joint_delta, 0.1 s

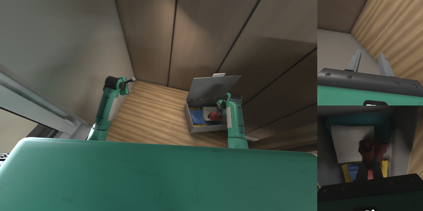R joints 13 20 6 83 18 -98 69, 540 -448 947, 0 -1 -100, -98 -22 0, 12. L joints 15 14 -10 107 14 -83 -64, 636 250 1106, 57 -8 -82, -80 -24 -54, 42. Torso joints 926. Base. Head 3 58. Camera 124 3 1702, 53 3 -85, 5 -100 0

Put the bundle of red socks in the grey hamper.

R514496495474496519498495 E499500
